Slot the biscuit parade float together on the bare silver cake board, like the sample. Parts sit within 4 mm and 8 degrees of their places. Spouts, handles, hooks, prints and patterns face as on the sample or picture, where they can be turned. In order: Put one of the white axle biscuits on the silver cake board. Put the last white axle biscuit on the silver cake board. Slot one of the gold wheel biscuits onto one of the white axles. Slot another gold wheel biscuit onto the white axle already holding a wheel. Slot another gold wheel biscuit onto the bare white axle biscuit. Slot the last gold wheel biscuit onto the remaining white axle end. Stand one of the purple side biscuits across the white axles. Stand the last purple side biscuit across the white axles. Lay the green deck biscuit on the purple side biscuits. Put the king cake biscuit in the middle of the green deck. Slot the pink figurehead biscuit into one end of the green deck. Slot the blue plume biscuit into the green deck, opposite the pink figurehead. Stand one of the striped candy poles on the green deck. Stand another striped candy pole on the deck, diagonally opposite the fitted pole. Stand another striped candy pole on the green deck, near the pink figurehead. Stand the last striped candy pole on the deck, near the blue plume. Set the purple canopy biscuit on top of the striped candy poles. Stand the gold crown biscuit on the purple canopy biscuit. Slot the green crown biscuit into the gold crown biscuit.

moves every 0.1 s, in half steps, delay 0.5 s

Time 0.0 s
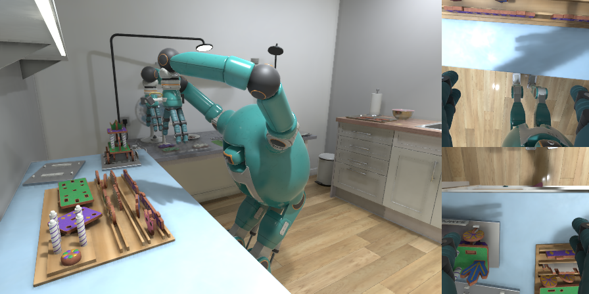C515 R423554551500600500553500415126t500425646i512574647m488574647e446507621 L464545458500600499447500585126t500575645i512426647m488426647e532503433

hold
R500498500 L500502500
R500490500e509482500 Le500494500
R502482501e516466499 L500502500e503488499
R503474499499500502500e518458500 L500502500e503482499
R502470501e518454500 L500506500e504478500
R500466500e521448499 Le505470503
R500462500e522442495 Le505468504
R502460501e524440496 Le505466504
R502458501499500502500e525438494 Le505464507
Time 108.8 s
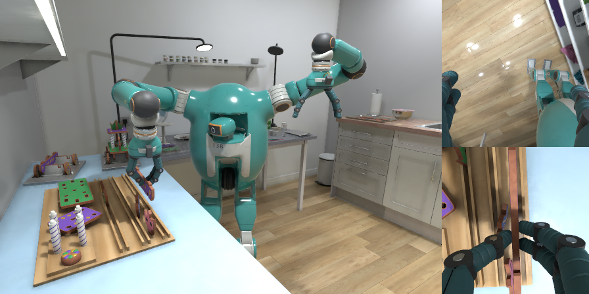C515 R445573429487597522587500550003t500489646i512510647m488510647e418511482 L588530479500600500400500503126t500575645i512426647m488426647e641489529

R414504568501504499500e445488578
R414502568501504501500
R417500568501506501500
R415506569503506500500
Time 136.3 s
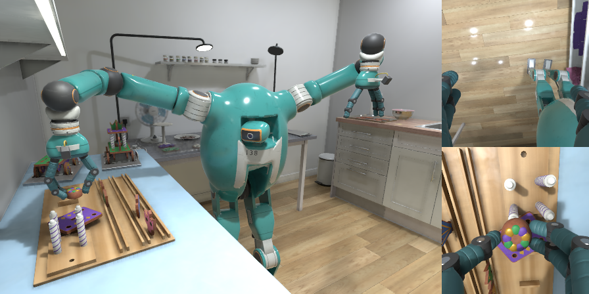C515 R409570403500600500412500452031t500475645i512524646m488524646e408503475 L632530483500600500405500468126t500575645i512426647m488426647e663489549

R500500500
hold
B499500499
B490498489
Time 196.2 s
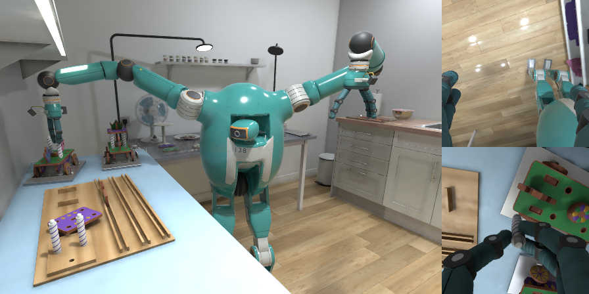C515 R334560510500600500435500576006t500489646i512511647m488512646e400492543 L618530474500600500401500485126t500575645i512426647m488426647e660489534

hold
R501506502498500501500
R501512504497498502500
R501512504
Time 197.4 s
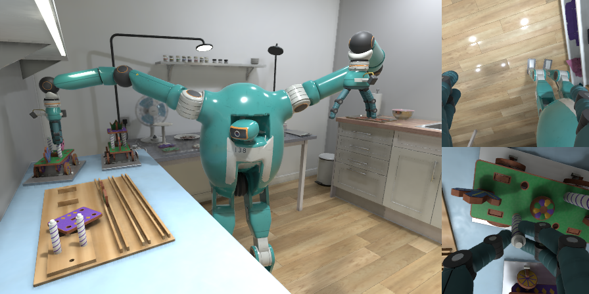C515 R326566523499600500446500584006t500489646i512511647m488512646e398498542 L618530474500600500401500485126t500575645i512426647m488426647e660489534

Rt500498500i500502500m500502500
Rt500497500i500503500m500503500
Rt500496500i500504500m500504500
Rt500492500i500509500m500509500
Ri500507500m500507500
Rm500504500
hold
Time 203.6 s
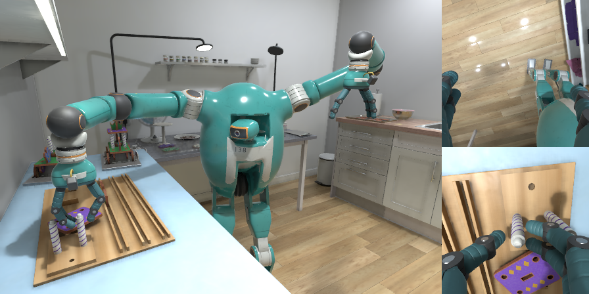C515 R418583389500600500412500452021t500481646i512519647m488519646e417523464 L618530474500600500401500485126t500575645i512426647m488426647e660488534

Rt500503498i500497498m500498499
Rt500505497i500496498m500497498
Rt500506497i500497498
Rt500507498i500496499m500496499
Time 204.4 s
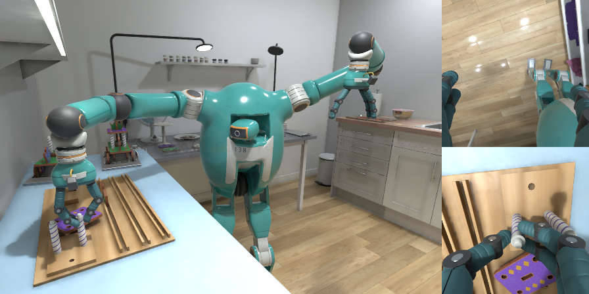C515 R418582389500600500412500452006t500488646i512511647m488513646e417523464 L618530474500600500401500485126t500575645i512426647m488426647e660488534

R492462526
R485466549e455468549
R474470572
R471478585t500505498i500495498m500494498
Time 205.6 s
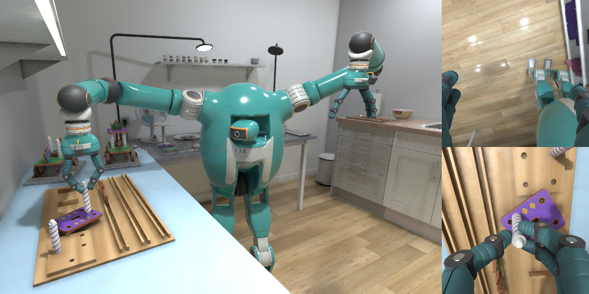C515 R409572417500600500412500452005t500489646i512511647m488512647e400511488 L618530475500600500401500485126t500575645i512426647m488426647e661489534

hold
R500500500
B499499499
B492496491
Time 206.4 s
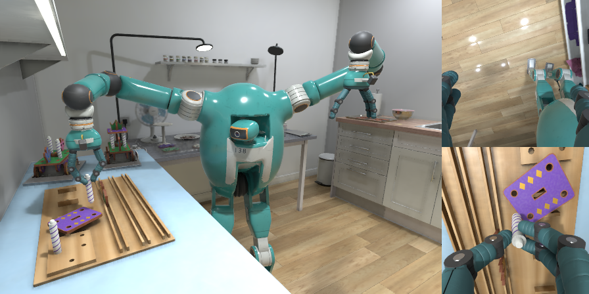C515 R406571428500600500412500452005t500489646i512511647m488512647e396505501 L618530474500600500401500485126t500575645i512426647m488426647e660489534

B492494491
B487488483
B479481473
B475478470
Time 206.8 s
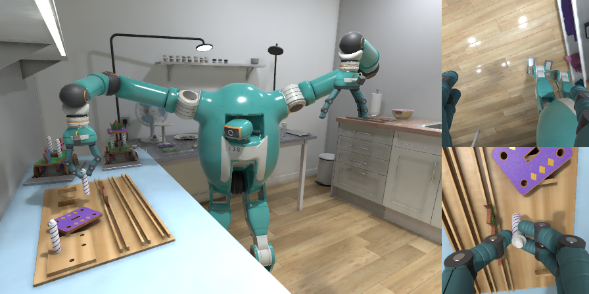C515 R394571444500600500409500458005t500489646i512511647m488512647e391505515 L608530477500600500400500491126t500575645i512426647m488426647e656489533

B478481474
B487489485
hold
hold
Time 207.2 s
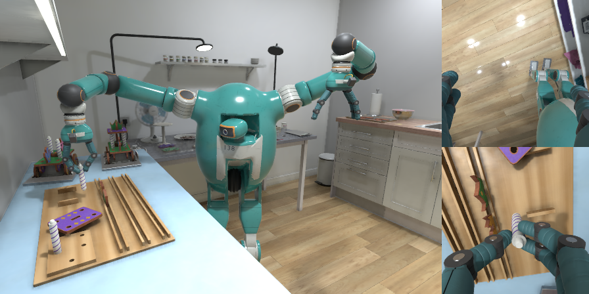C515 R386572454500600501407500462005t500489646i512511647m488512647e385505527 L602532476500600501400500496126t500575645i512426647m488426647e651489533

hold
hold
hold
hold
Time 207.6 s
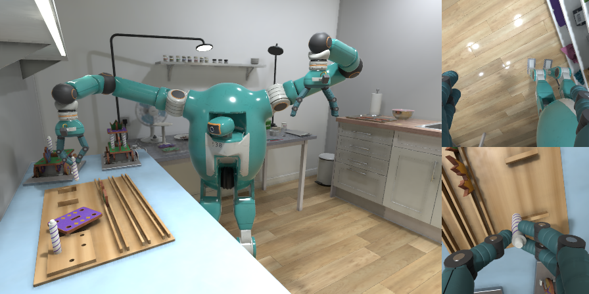C515 R371572473501600500405501468005t500489646i512511647m488512647e375505546 L587530482501600500400501503126t500575645i512426647m488426647e641489532

hold
hold
hold
R497500503
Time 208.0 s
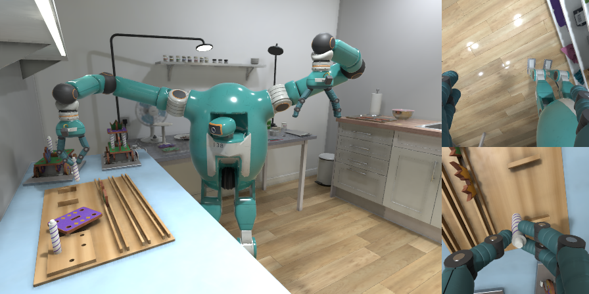C515 R372571472500600500405500468005t500489646i512511647m488512647e375505545 L589530481500600500400500502126t500575645i512426647m488426647e641489532

R489496517500496500500
R480492536500490500500
R467488559500482500500
R458486578500478500500
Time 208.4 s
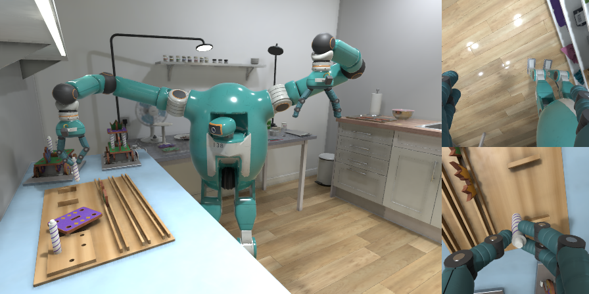C515 R372571472500600500405500468005t500489646i512511647m488512647e375505545 L589530481500600500400500502126t500575645i512426647m488426647e641489532

R451482588500476500500
R451482591500474500500
R448482594500474500500
R450482592500474500500
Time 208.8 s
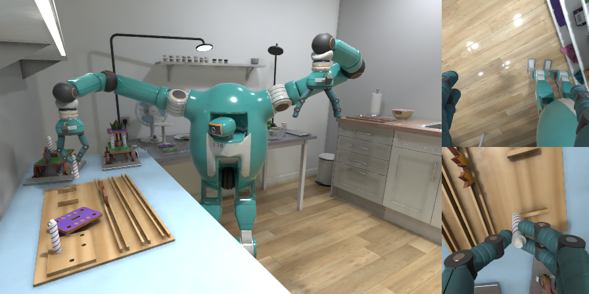C515 R369570477500600500407500463005t500489646i512511647m488512647e376503549 L589530481500600500400500502126t500575645i512426647m488426647e641489532

R448480591499474501500e523482560
R445480591500474503500e522490556
R442482588501474501500
R441484587500474500500
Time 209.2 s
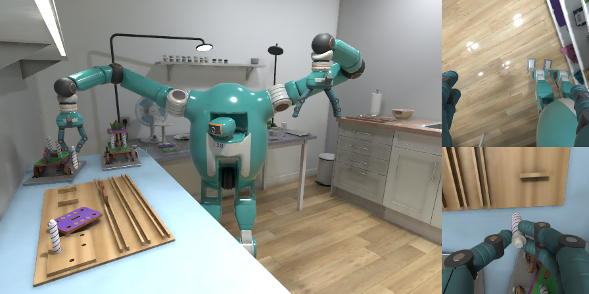C515 R358567497500600500416500446005t500489646i512511647m488512647e379494564 L589530481500600500400500502126t500575645i512426647m488426647e641489532

R436486583500474500500
R432492579500476500500
R427498569500476500500
R428502556501478501500
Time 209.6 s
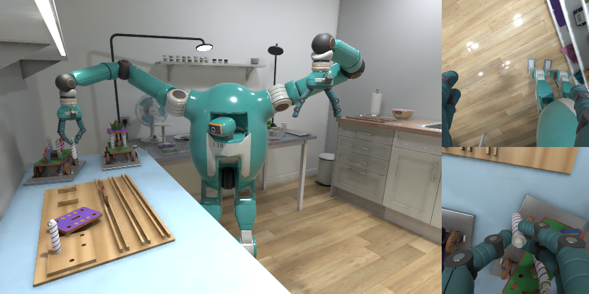C515 R346562517499600499428499431005t500489646i512511647m488512647e385489578 L589530481500600500400500502126t500575645i512426647m488426647e641489532

R443508537501484501500
R461508521501490501500
R479504511
hold
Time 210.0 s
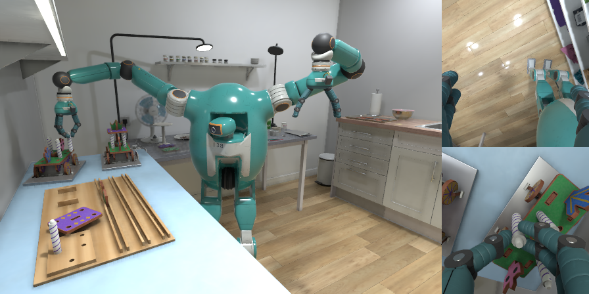C515 R329560537500600498444498417005t500489646i512511647m488512647e387491584 L589530481500600500400500502126t500575645i512426647m488426647e641489532

hold
hold
R503508500500498503500
R503516500499498504500
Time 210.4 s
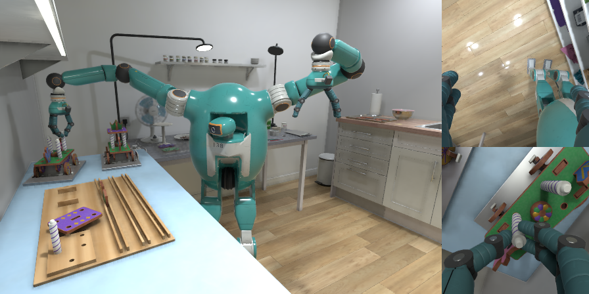C515 R320561542500600498451498413005t500489646i512511647m488512647e384493582 L589530481500600500400500502126t500575645i512426647m488426647e641489532

R501518501
R501514501499500501500
R500514500
R500514500
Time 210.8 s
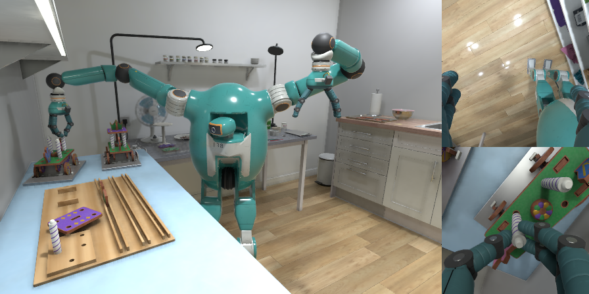C515 R320561542499600498451498413005t500489646i512511647m488512647e384493581 L589530481500600500400500502126t500575645i512426647m488426647e641489532

hold
hold
R500502500
hold
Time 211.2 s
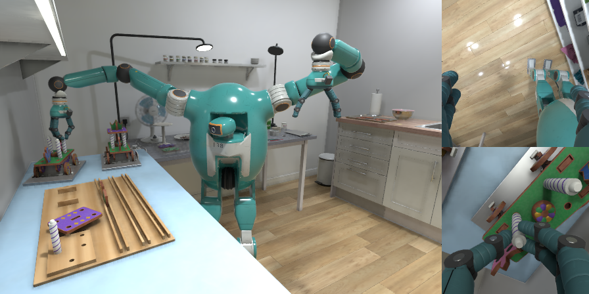C515 R321565543497600498452496413005t500489646i512511647m488512647e385493583 L589530481500600500400500502126t500575645i512426647m488426647e641489532

Rt500504499i500497499m500496498
Rt500501500i500499500m500499500
Rt500499500i500501500m500501500
Rt500498500i500502500m500502500
Rt500497500i500504500m500504500
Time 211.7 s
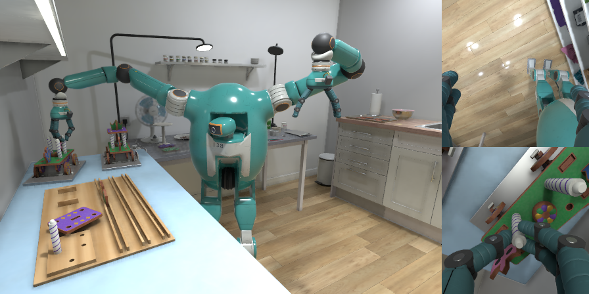C515 R321567543497600497452496413006t500489646i512511647m488513647e384494583 L589530481500600500400500502126t500575645i512426647m488426647e641489532

Rt500496500i500505500m500505500
Rt500491500i500509500m500509500
Rt500492499i500507499m500505499
Rt500495499i500504499
hold
R500496500
R500480500
R501460499
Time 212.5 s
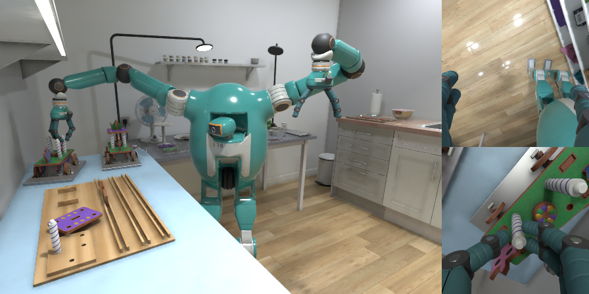C515 R321567543497600498452496413016t500484646i512517647m488518647e384494583 L589530481500600500400500502126t500575645i512426647m488426647e641489532

R508448488
R522450474
R543472447
R561494426
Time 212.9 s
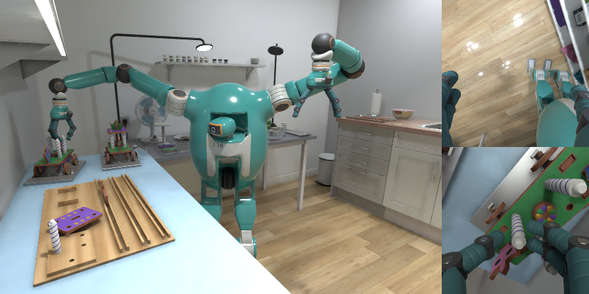C515 R321566542497600497452496413025t500479645i512520646m488521646e384494583 L589530481500600500400500502126t500575645i512426647m488426647e641489532

R566510417
R565522418
R561536426
R556546434
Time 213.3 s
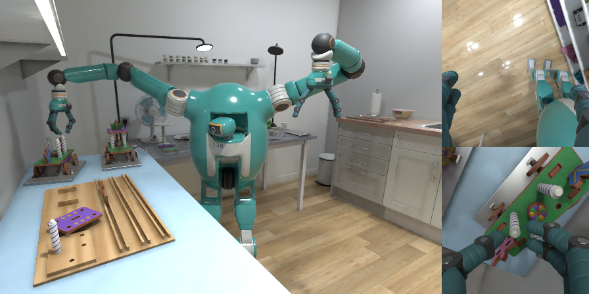C515 R323557540497600497452496413025t500479645i512520646m488521646e386491583 L589530481500600500400500502126t500575645i512426647m488426647e641489532

R541542450
R527530468
R514514485
hold
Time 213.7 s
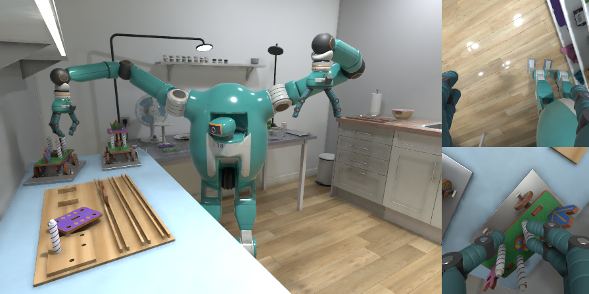C515 R337558523497600498452497413025t500479645i512520646m488521646e386490581 L589530481500600500400500502126t500575645i512426647m488426647e641489532

hold
hold
hold
B503502504
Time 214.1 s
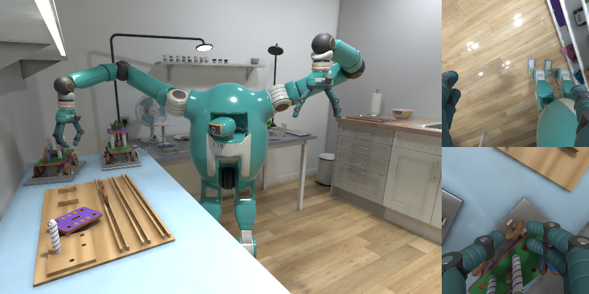C515 R346566512497600498452497413025t500479645i512520646m488521646e384491576 L589530481500600500400500502126t500575645i512426647m488426647e641489532

B511509517
B520518532
B527525543
B529527547
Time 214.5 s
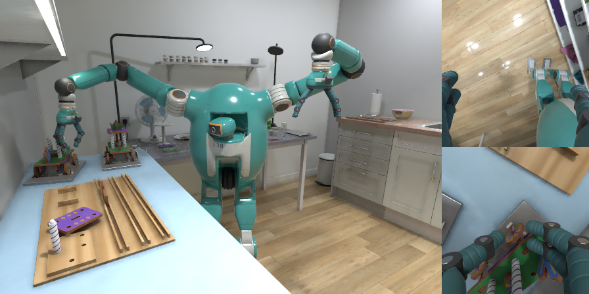C515 R347567511497600498452497413025t500479645i512520646m488521646e383491576 L589530481500600500400500502126t500575645i512426647m488426647e641489532

B526524542
B518516529
B508506514
B509502513
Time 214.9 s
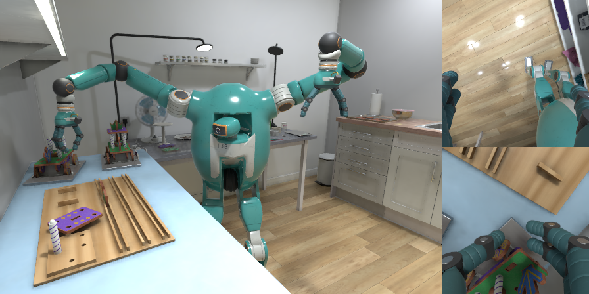C515 R355567495498600497457496410025t500479645i512520646m488521646e387491565 L598530481501600500400500496126t500575645i512426647m488426647e646489534

B521505527
B535509543
B541512551
B538511547
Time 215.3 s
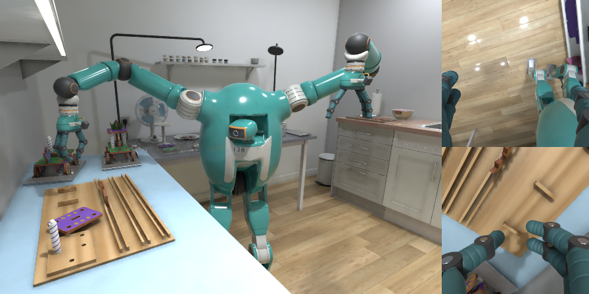C515 R374566467497600498468497405025t500479645i512520646m488521646e397491538 L618531479500600500401500485126t500575645i512426647m488426647e659489539

B526508533
B510503513
hold
hold
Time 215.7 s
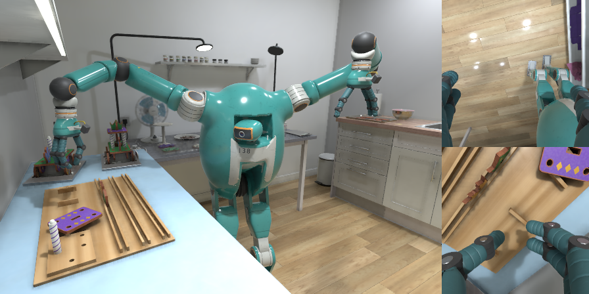C515 R385567444498600497477496403025t500479645i512520646m488521646e402491520 L626530479500600500403500475126t500575645i512426647m488426647e662489542

hold
hold
hold
hold
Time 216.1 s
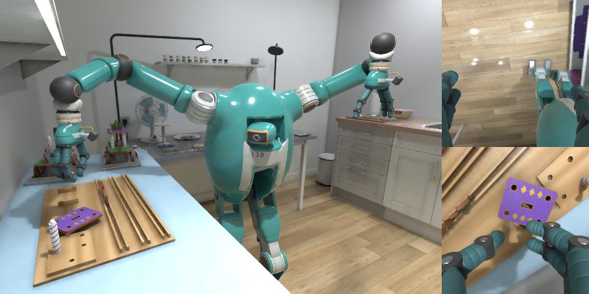C515 R399567423498600497485497401025t500479645i512520646m488521646e411491496 L637530478500600500405500468126t500575645i512426647m488426647e668489545

hold
hold
hold
R504502489500506500500
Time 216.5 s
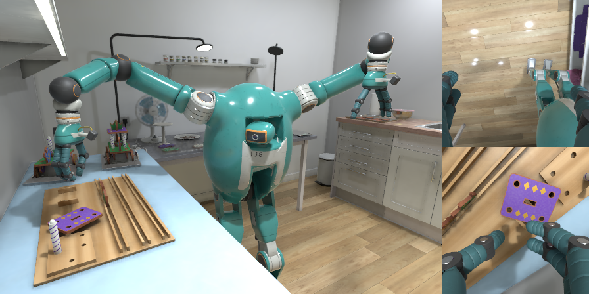C515 R398567424498600497485497401025t500479645i512520646m488521646e410491497 L636531478500600500405500468126t500575645i512426647m488426647e667489545

R506502477500514500500
R508504462502524499500
R510506453501530497500
R513508446499534498500
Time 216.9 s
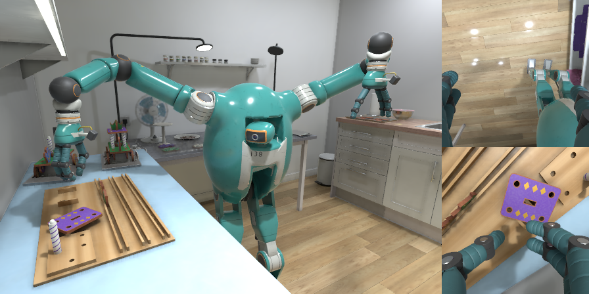C515 R398567424498600497485497401025t500479645i512520646m488521646e410491497 L636530479500600500405500468126t500575645i512426647m488426647e667489545

R512508444500536500500
R513506442502536499500
R514506444501536497500
R512508444500536500500
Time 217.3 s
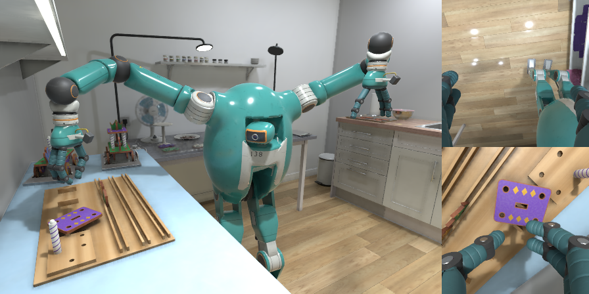C515 R399567418498600498471498404025t500479645i512520646m488521646e410492492 L636530479500600500405500468126t500575645i512426647m488426647e667489545

R512506444500536500500
R514506444499536498500
R512506444500536500500
R512506444500534500500
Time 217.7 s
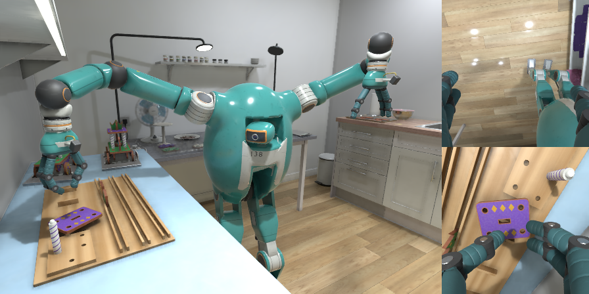C515 R402569405499600499447499416025t500479645i512520646m488521646e410498481 L636530479500600500405500468126t500575645i512426647m488426647e667489545

R510508450500532500500
R509510464500524500500
R506512477500514500500
R501508488500508500500
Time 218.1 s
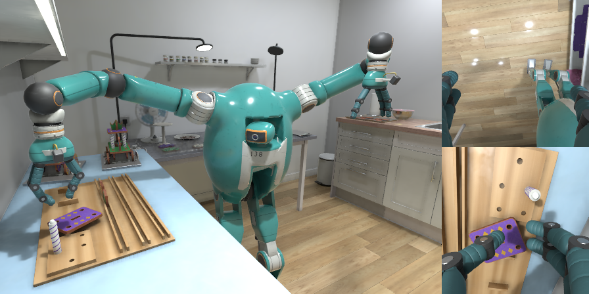C515 R405570392500600500423500436025t500479645i512520646m488521646e413506466 L636530479500600500405500468126t500575645i512426647m488426647e667489545

hold
R500500500
hold
R500502500
